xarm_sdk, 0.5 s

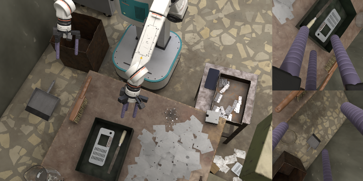R 582 -188 1029, 65 10 -76, 74 14 65, 115. L 730 261 990, 59 2 -81, 76 -37 54, 52. Camera 1058 568 2361, -31 -22 -93, -44 90 -7
right.set_servo_cartesian([581.6, -187.7, 1029.4, 139.2, 1.0, 99.8])
right.set_gripper_position(843)
left.set_servo_cartesian([729.9, 260.9, 989.5, 146.4, -13.4, 72.5])
left.set_gripper_position(384)

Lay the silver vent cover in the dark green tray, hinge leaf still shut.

finish()
